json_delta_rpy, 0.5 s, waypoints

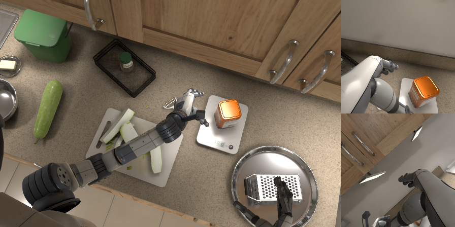R 498 -49 457, -1 99 -14, 99 3 13, 96, tips 15 -12 123, 21 106 124, 4 106 125, -13 107 122, -28 104 102. L 557 275 223, 62 -21 -75, -32 -95 0, 96, tips 15 10 124, 21 -101 126, 4 -104 125, -13 -104 122, -27 -99 105. Camera 231 -29 1281, 19 30 -93, 89 -46 4

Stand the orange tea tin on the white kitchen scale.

{"right": {"position": {"x": 0.0, "y": 0.4, "z": -0.1}}, "left": {"position": {"x": -0.1, "y": -1.4, "z": 1.8}, "rotation": {"roll": -0.1, "pitch": 0.0, "yaw": 0.0}, "thumb": {"thumb_x": -0.1, "thumb_y": 0.0, "thumb_z": 0.6}, "index": {"index_x": 0.1, "index_y": -2.1, "index_z": -0.1}, "middle": {"middle_x": 0.1, "middle_y": -0.6, "middle_z": -0.3}, "ring": {"ring_x": 0.1, "ring_y": 0.7, "ring_z": -0.5}, "little": {"little_x": -0.3, "little_y": -3.2, "little_z": -2.0}}}
